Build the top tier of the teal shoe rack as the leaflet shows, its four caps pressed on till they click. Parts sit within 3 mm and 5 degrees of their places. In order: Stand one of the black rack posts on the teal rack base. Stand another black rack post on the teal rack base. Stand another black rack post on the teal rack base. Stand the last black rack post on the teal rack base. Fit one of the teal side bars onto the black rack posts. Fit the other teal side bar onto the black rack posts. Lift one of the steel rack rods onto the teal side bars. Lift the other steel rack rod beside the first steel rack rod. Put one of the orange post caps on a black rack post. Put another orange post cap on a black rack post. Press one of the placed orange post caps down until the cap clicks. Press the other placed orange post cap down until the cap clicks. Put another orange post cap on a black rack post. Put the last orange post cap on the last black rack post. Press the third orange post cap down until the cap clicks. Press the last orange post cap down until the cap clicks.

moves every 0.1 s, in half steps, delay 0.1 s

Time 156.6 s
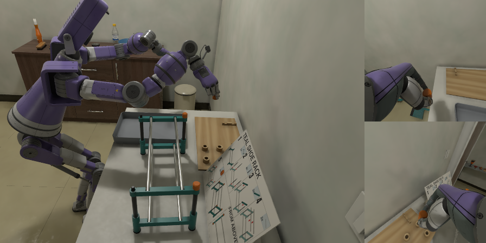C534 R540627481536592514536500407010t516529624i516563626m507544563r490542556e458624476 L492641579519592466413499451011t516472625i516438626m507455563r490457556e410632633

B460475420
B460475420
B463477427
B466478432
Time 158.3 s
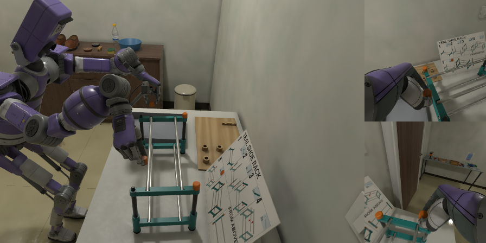C534 R477627383539592498495500400010t516529624i516563626m507544563r490542556e396624408 L473641492503592461400500491011t516472625i516438626m507455563r490457556e420632570

R478546486502480500500 L472514481500506500500
R469572475502470498500 L459524470502510498500
R467580475502466498500 L452526467502512498500
R470572479502468500500 L457524471502512500500
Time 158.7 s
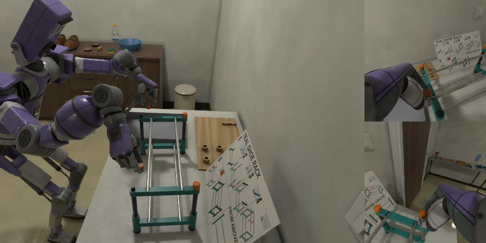C534 R474635381540592504508501400010t516529624i516563626m507544563r490542556e389633401 L468643489503592461400500495011t516472625i516438626m507455563r490457556e420634570

R476554485502476500500 L468516479500508500500
R487528491502486500500 L485510490500504500500
L496504496
hold
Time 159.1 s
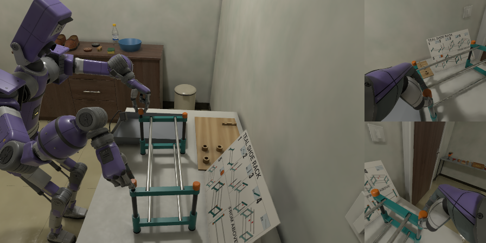C534 R469647378539592511525501403010t516529624i516563626m507544563r490542556e378641394 L461647484501592462400501500011t516472625i516438626m507455563r490457556e420637569

R500500500
hold
R500504500 L500504500
R500508500 L500508502
R500512500 L500512502
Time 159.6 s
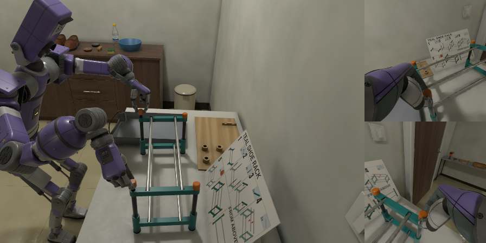C534 R469647378538592512525502403010t516529624i516563626m507544563r490542556e378641394 L461647484501592462400501501011t516472625i516438626m507455563r490457556e420637569

R500512500 L500512502
R500512500 L500512500
R500512500 L500512500
R500512500 L500512500
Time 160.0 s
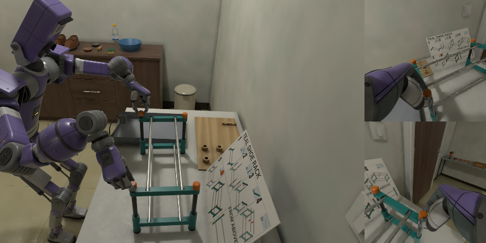C534 R469650378538592512525502403010t516529624i516563626m507544563r490542556e377643394 L461650484501592462400501501011t516472625i516438626m507455563r490457556e419638570

R500510500 L500512500
R500506500 L500508500
hold
R500502500
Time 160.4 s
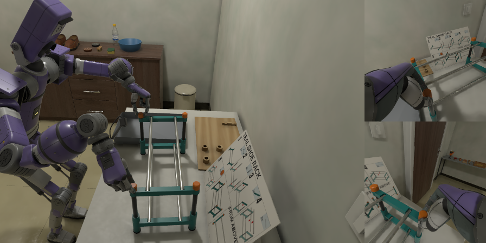C534 R469652378539592512525502403010t516529624i516563626m507544563r490542556e377644394 L461652484501592462400501501011t516472625i516438626m507455563r490457556e419640570

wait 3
Rt500505499i500494499 Lt501494499i501505499
Rt499500500i500499500 L500502500t499500500i500501500
Rt500499500i500501500 Lt500501500i500499500
Rt500498500i500502500 Lt500502500i500499500
Rt500498500i500502500 Lt500502500i500498500
R502502500t500497500i500503500 Lt500503500i500497500
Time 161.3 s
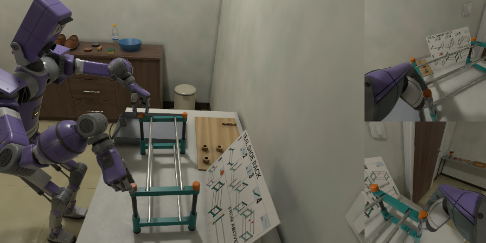C534 R469652378538592512525502403013t516526624i515565626m507544563r490542556e377644394 L461652484501592462400501501014t516474625i516436626m507455563r490457556e419640570

Rt500497500i500505500m500501503r500499504 Lt500504500i500494500m500502503r500502504
R500500500t500498500i500504499m500499506r500499505 Lt499501500m500501503r500503506
Rm500500506r500499505 Lm500502508r500503507
Rm500500506r500499505 Lm500501507r500501506
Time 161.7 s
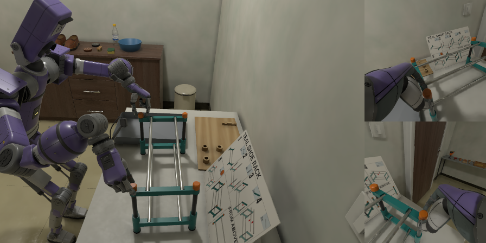C534 R469652378538592512525502403018t515524624i515569625m507544567r490541560e377644394 L461652484501592462400501501019t515477625i516431626m507456566r490459560e419640570

Rm500500506r500499505 Lm500500506
Rm500499504 Li499500499m500500502
Rm499500502 Lm500499502r500500501
R500498500m499500501 L500498500r500500501
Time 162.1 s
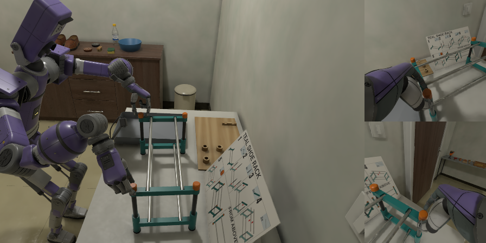C534 R469652378538592512525502403018t515523624i515570625m506543573r490540566e377644394 L461652484501592462400501501018t515476625i515430625m507457573r490460565e419640570

R500492500m500500501e498492496 L500492500
R500482500 L500482500
R500476500t500505500i500496500 L500476500t500493499i500504500
R500478502 L500474500
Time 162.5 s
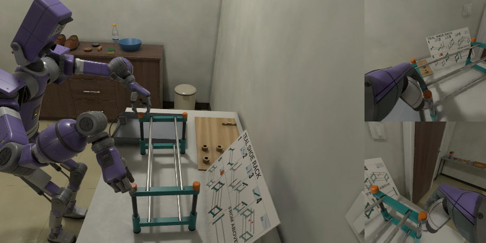C534 R469649378539592512525502403018t515524624i515570625m506543574r490540566e377642393 L461650484501592462400501501018t515476625i515430625m507456574r490460566e419639570

R500484500t500505500 L500480500t500494500
Rt500504500i500496500 Lt500496500i500504500
Rt500504500 L500498500i500504500
Rt500504500i500496500 L500502500t500496500i500504500
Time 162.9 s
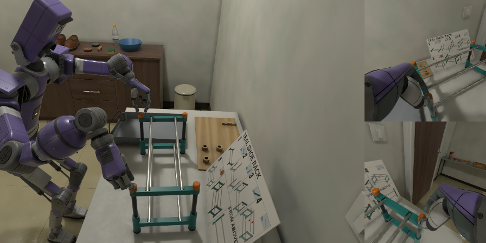C534 R469647378538592512525502403009t516530624i516565625m507543574r490540566e378641394 L461646484501592462400501501008t515469624i515435625m507456574r490460566e420637569

R500502500t500504500i500496500 L500504500t500496500i501504500
Rt499504500i500496500 Lt500496500i501504500e499496506
R500504500t499504500i500496500 L500504500t500496500i501504500
Rt499504500i500496500 L500502500t500496500i500504500
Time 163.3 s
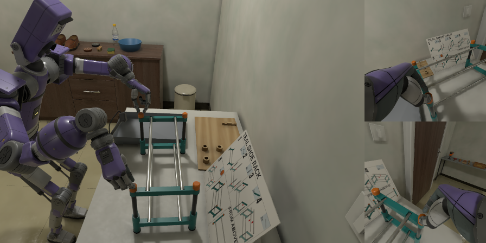C534 R469647378538592512525502403002t515535624i516560625m507543574r490540566e378641394 L461647484501592462400501501001t515464624i516440625m507456574r490460566e420637569

R500508500t500505500i500495500 L500508500t500496500i500504500
R500510500t500505500i500495500 L500510500t500496500i500504500
R500514500t500505500i500495500 L500514500t500501500i501504500
R500518500t500503499i500497499 L500518500500500500500t499498499i500502499
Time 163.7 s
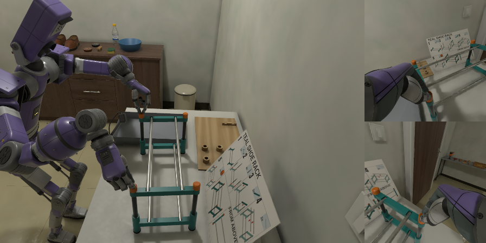C534 R468648378539591512525502403000t515539625i516556626m507543574r490540566e378641394 L461648484501592462400501501000t516460625i516443626m507456574r490460566e419637570

R502524500t500507497i501493497m500500498r500500498 L502524500t500494498i501506498m500500499r500500498
R504530500t500507497m500500497r500500497 L502528498t500492497i501506497m500500497r500500497
R504532500m500500497 L502530498
Rm500500497r500500497 Lt499493498m500500497r500500497
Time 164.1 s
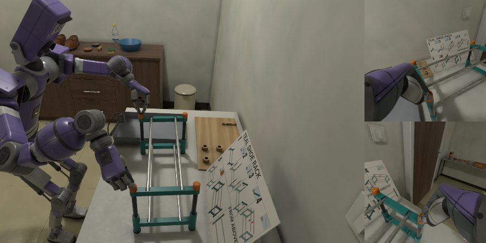C534 R468648378540591511525501403000t516537625i516555625m507543572r490540564e377642393 L461648485502592461400503501000t517461624i517443625m507456572r490460564e419638570

Lm500500497r500500497
Rm500500497r500501497
Lm500500497r500499498
R506518499 L506518497
R506500499m500500498 L506498497
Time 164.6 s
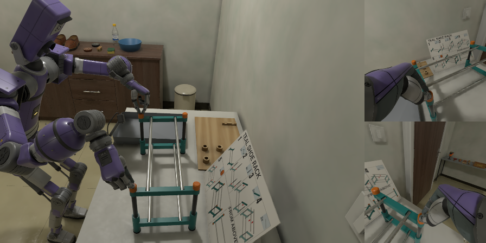C534 R468649378540591511525501403000t517538625i516555625m507544568r490541560e377642393 L461648485502592460400503501000t517460624i517443625m507456568r490459560e419638570

R502472498t499506498i501496499m500500499 L502472500t498496498i500505498
R491440493t499495500i500506500m500500502r500500502 L493438507t498507500i499495500m500500502r500500503
R470420481t500480501i499520501m500498504r500499505 L473420525t499521501i498481501m500500505r500501505
R444424468t499477501i498522501m500498504r500499506 L453426545t500524501i499478501r500501506e496460535
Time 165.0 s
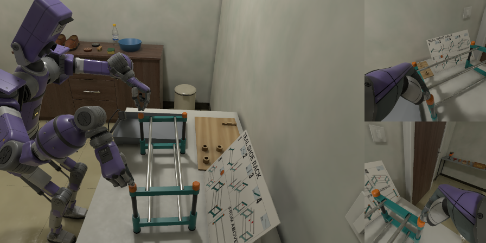C534 R468643377538592512525502403000t515540624i517554625m507544568r490541560e379639394 L461643485501592462400501501000t515460623i516445624m507456567r490459560e420635569

R438444463498500500500i499516500m500499503 L449446552t500517500m499499503
R446460466m499502504 L457460545m499500502
R467478477 L471478529m500500503
R487492489m500501502 L489492513m500501502
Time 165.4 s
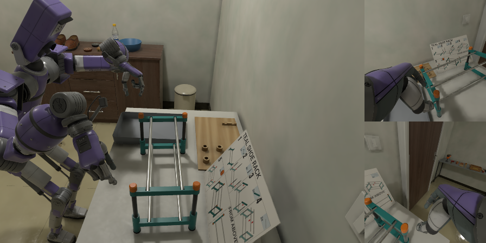C534 R457631371539592511525501403026t515518625i515576625m506542573r490540566e373634389 L451631494501592461400502501028t515482624i515423625m506456572r490460566e419629576

L496498502
hold
hold
hold
hold
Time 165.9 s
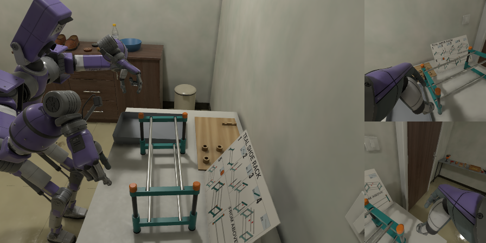C534 R455630369538592511525501403028t514517625i515577625m506543575r490540566e372634388 L450629496501592462400501501029t515483624i515423625m506457574r490460566e418628577

R502502502
hold
hold
hold
hold
